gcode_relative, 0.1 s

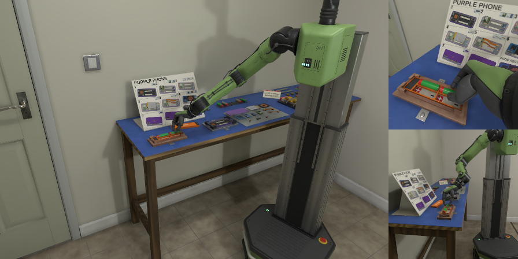R 373 -585 47, 40 -15 -90, -27 -96 4, 5, tips 15 32 124, 16 62 125, 7 43 73, -10 40 66. Base. Camera 1310 447 722, -65 -62 -44, -69 72 1

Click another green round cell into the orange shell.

G91 G1 X-0.3 Y1.4 Z1.3 A0.0 B0.0 C0.0 S0.4
